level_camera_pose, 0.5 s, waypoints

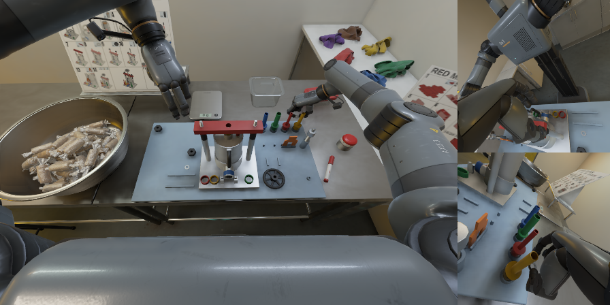R 319 574 554, 0 100 0, -97 0 26, 5, tips 16 29 108, 25 59 109, 6 44 65, -13 42 58. L -143 300 329, 2 100 0, -56 1 83, 51, tips 16 -13 124, 27 -80 125, 6 -81 125, -13 -40 67. Base. Head 0 58. Camera 647, 0 85 52, 100 0 0
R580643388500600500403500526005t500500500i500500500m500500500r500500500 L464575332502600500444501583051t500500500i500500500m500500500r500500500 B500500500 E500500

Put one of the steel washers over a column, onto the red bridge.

R575623391500600500402500520000t501504498i500495498r500499500 L464574333502600500444501583050t500501500
